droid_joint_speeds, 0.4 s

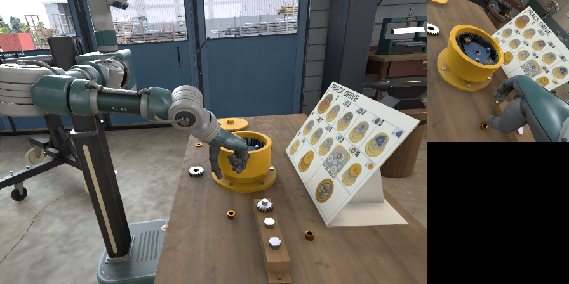R joints 64 106 -74 101 117 -48 -38, 400 -487 117, 1 0 -100, 91 40 1, 38, tips 15 20 124, 23 74 125, 6 73 125, -10 41 66, -21 39 60. Torso joints 630. Base. Camera 305 -1056 453, 10 91 -40, 99 -13 -6

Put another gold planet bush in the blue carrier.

[0.03, -0.13, -0.43, -0.41, 0.46, 0.11, -0.88, 0.60, 0.000, 0.000, 0.000, 0.000, 0.000, 0.000, 0.000, 0.000, 0.000, 0.000, 0.000, 0.000, 0.000, 0.000, 0.000, 0.000, 0.000, 0.000, 0.000]
